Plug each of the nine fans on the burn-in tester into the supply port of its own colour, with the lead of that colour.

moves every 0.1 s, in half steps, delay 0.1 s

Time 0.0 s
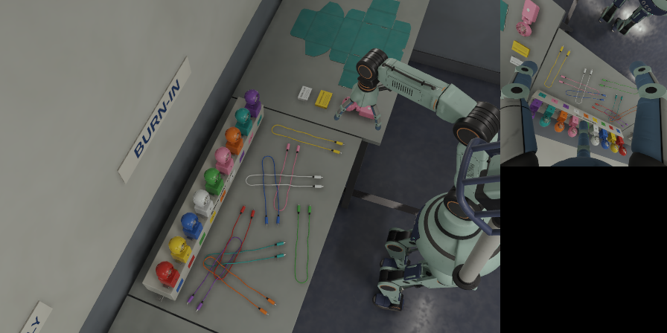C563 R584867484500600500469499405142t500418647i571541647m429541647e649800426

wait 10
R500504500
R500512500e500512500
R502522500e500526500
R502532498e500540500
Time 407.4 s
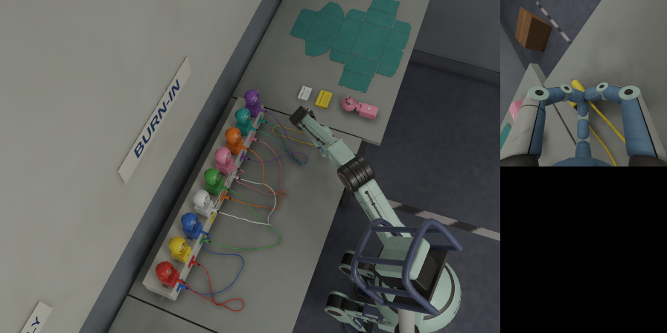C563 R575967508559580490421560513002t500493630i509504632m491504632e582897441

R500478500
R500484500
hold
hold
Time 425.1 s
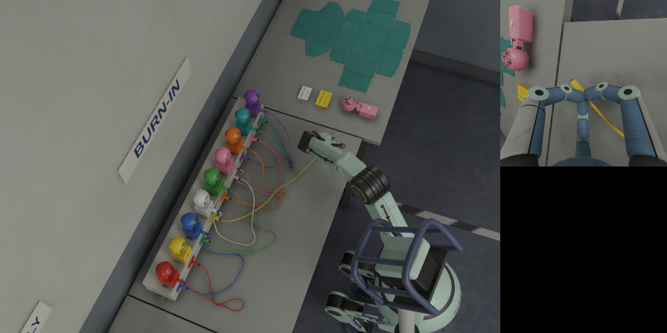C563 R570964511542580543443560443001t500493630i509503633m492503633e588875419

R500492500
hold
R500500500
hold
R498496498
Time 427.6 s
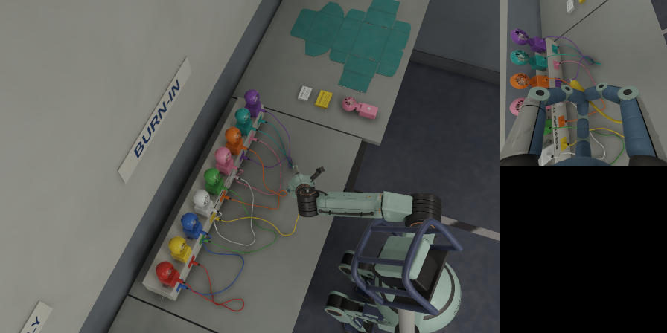C563 R527917443486569571533571438001t500494630i509504633m491503633e620856386

R445500430505466488500
R443502428505466488500
R441504428505466488500
R439508425507466487500
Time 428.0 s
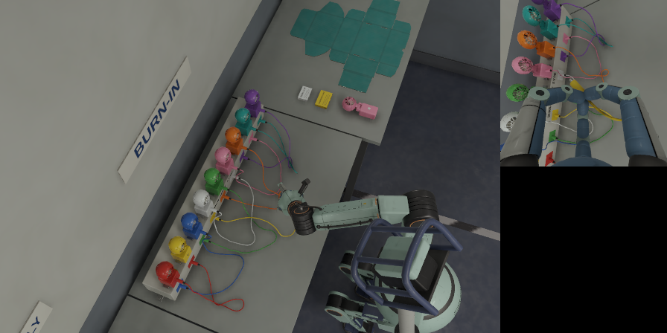C563 R514918427474567569554569453001t500494630i509504633m491503633e616857388

R437510427509466487500
R435512425509468487500
R431514423511468487500
R427516422513468487500
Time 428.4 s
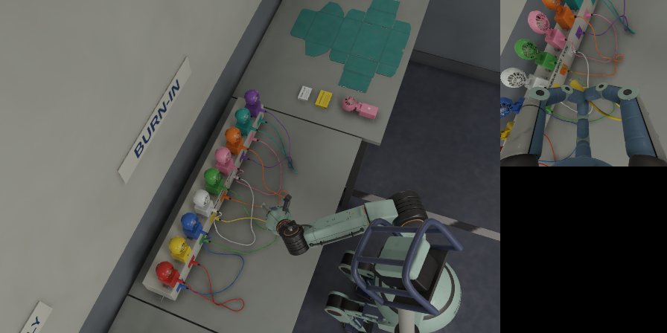C563 R501920412466565568569566471001t500494630i509504633m491503633e605859387

R427520426513472489500
R425522426513474489500
R425524430515476489500
R424528434515478489500
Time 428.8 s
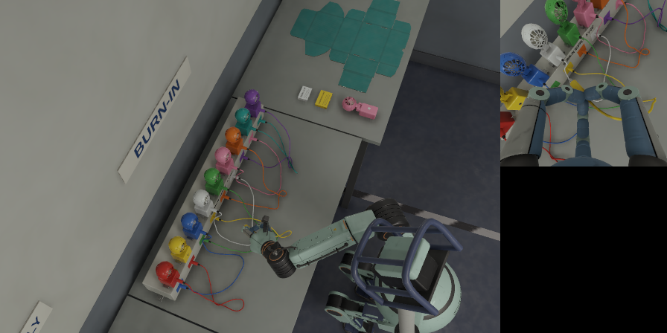C563 R483925394458561567579561495001t500494630i509504633m491503633e591864382

R420530438515480491500
R418532439515482493500
R415534445517484496500
R412538455516488498500
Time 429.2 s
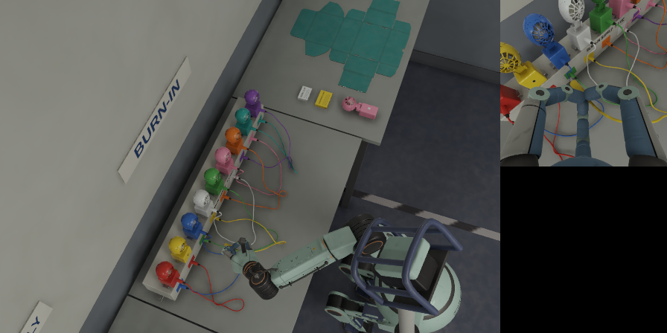C563 R467931383453556568582556510001t500494630i509504633m491503633e574874373

R409542467514492499500
R408542479512494503500
R420538496505500507500
R435530507501504508500
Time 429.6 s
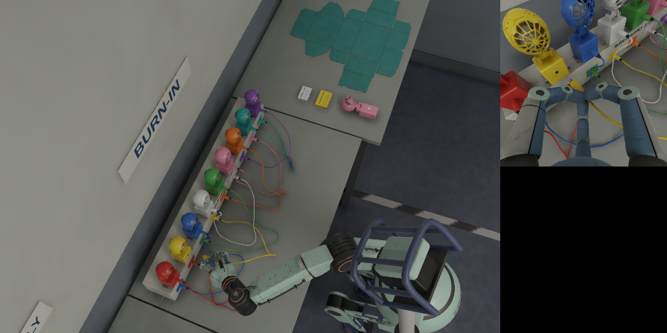C563 R446941378451550571581556516001t500494630i509504633m491503633e558890365

R463518508499504508500
R487506505
Rt500505497i488495491m513494490
Rt500503499i490496493m511495492
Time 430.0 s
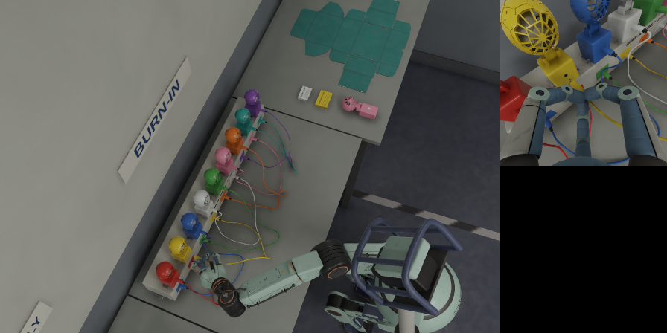C563 R443943379450549572580559515001t500494630i509504633m491503633e554895364

hold
hold
Rt500504498
hold
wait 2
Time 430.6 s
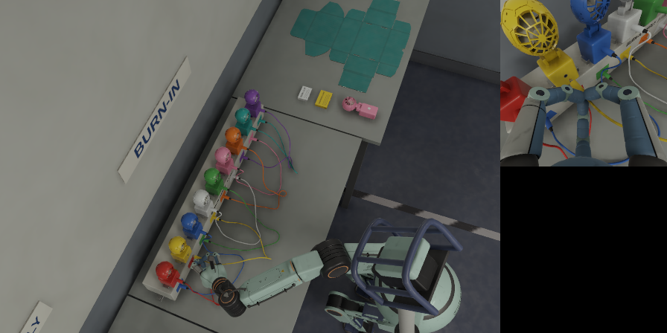C563 R443942379450549572580559515001t500494630i509504633m491503634e554895364

hold
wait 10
R490496501498500496500
R484494502497502494500
R483500504
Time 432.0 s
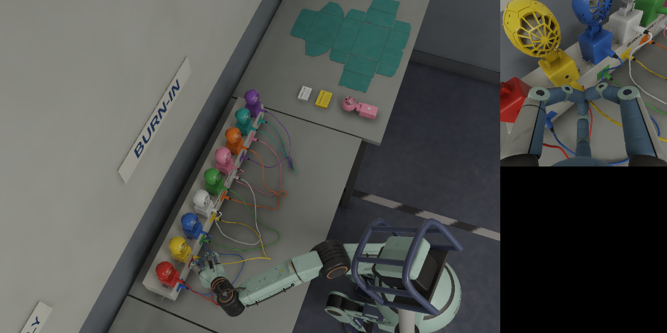C563 R441942379452551571581557514001t500494630i509504633m491503634e553897363

R489506505
R493508505
R493506505
R494502503
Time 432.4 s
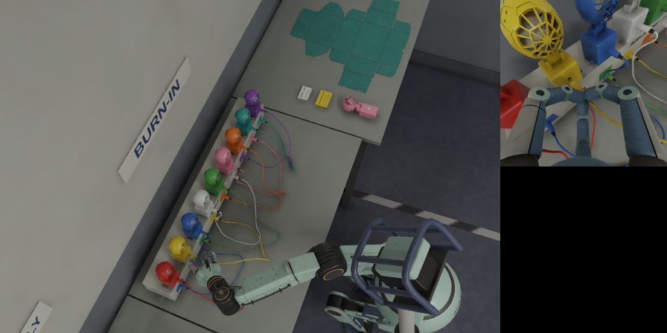C563 R439943380452551571581557513001t500494630i509504633m491503634e551900363

R492498503
R492498503
R490498503
R487500505t500504497i488494491m513494490
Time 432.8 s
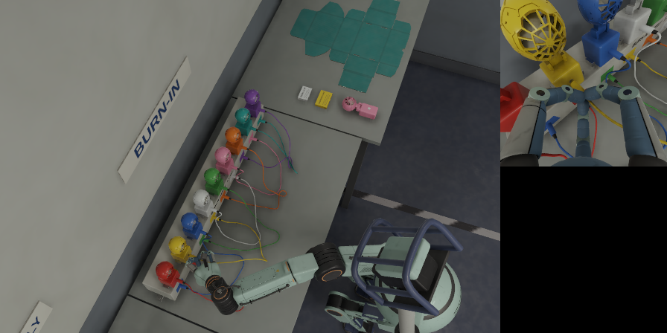C563 R438943380452551571581557513001t500494630i509504633m491504634e550902363

R487502507t500505497i487494490m514493490
R487500509t500506496i486493488m515492488
R485500511
hold
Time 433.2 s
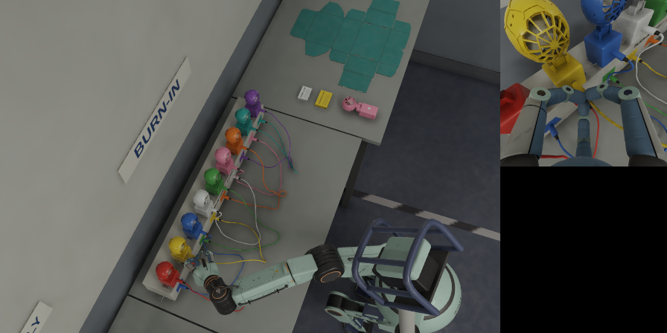C563 R437942380452552571581557513001t500495630i509505633m492506633e549903363

hold
R493504507m515490489
R497504506
R502502504
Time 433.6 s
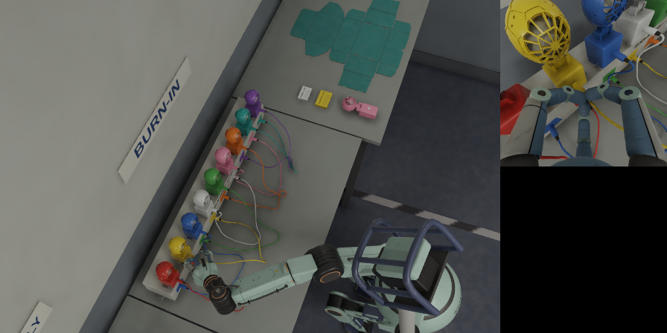C563 R437943380452551571581557514001t500495630i509505633m492506633e549903363

R504502502
hold
R498500502
Ri485493489
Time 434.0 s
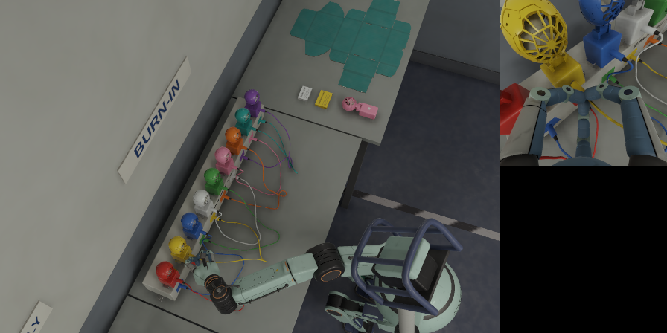C563 R437943381452551571581557514001t500495630i509504633m492505633e550902363

hold
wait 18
R496500504
R493500505498500500500t500510492i480489481m521488481
R491500507498498500500t500514488i475487474m525485474
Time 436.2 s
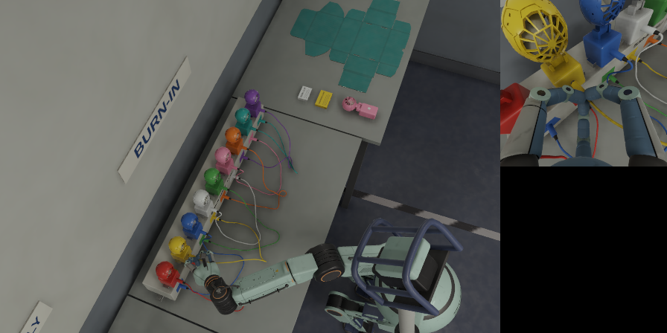C563 R437943380452552571581557513001t500495630i509504633m492505633e550902363

R487500509m526485473
R483500510i474486473
R481502512
R480502514
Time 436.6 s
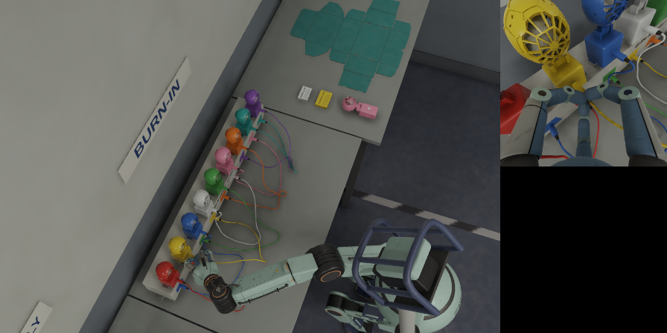C563 R436943381452552570581557514000t500496629i509505633m492506633e549904363

R483500510t500512490
R485502511t500512490
R491502509
R497502506
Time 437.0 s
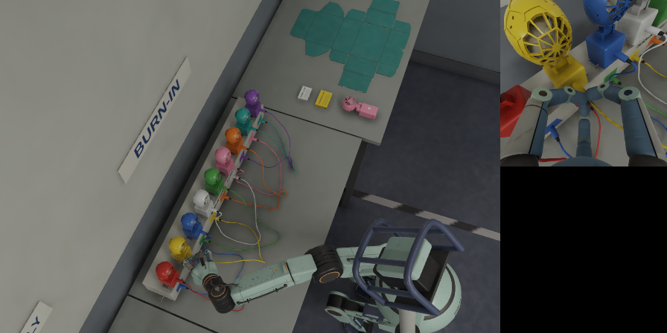C563 R436943381452552570581557514000t500497629i509505634m491506633e549904363

R504502502
R506502501
R504500500t500513489
R500498502m527485472
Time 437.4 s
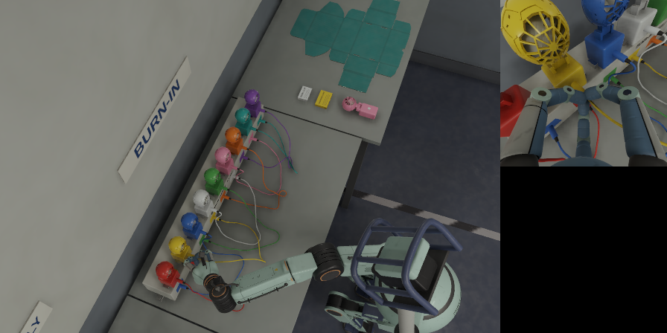C563 R437943381452552570581557514000t500496630i509504634m492505634e550902363

Rt500514488i474486472
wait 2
Rt500512490i476488475m524486475
Rt500502496i487494487m513493487
Rt500489502i502502496m497502496
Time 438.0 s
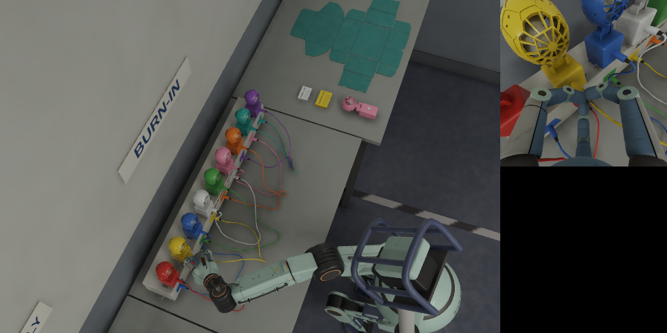C563 R437943381452552570581557514000t500495630i509504634m492504634e550902363

Rt500485504i508506499m492505499
Rt500487504i509508500m490507500
R502500498t500492502
Ri503502501m497502501
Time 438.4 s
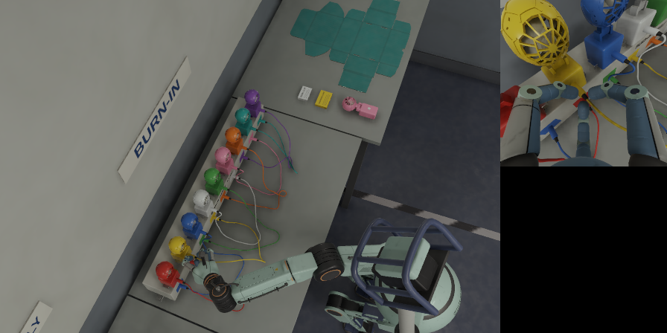C563 R437943381452552570581557514024t500481633i517510633m482510632e550902363

hold
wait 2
R509494491
R523486476
R546474464500502500500
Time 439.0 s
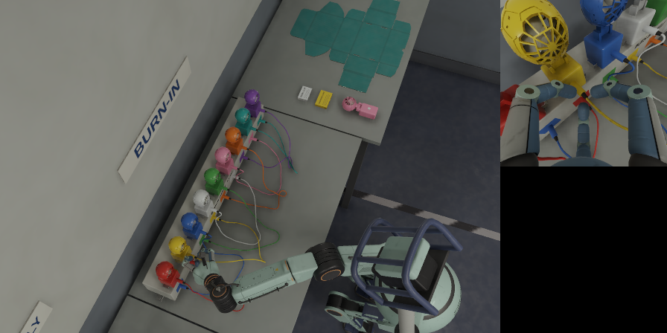C563 R438942380452552570581557514024t500480633i517510633m483510633e551899363

R568462465500504498500
R584450466500504496500
R587448471500506496500
R585448470500506498500
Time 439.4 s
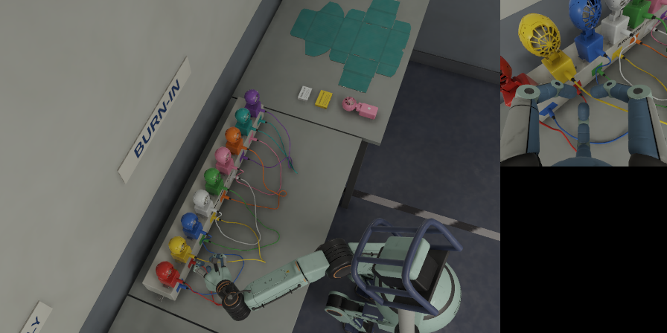C563 R456932372454552572582556512024t500480633i517510633m483510633e562885363

R586446469500504500500
R588446469
R588448469500502500500
R579452470500498502500
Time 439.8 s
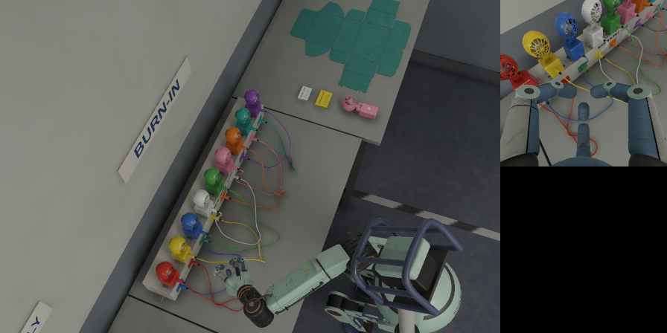C563 R472921366455552572582556511024t500480633i517510633m483510633e576873365

R569458475498494502500
R550470483498494500500
R521486492
hold
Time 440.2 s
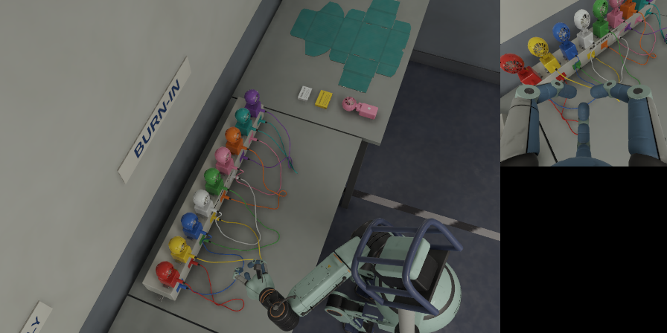C563 R485913361451552570581557514024t500480633i517510633m483510633e584867369

hold
R500500500
hold
hold
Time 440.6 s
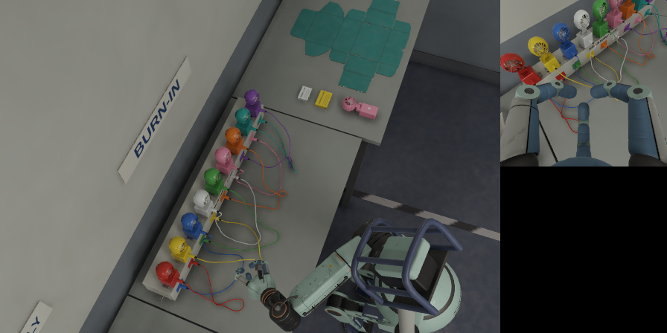C563 R485914361452552570581557514024t500480633i517510633m483510633e584868369

hold
hold
hold
hold
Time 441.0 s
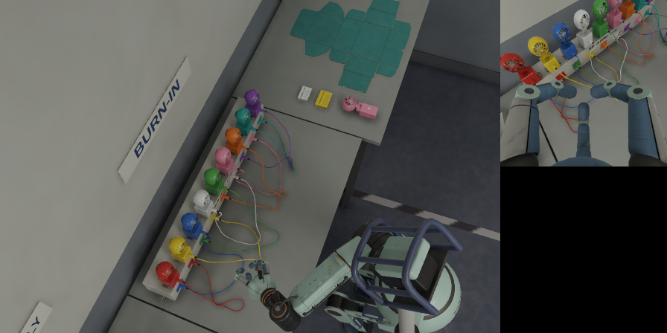C563 R485914361452552570581557514024t500480633i517510633m483510633e584868369

hold
hold
hold
hold
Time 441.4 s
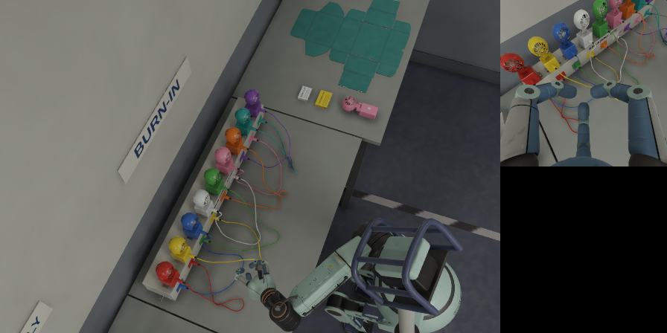C563 R485914361452552570581557514024t500480633i517510633m483510633e584868369

done
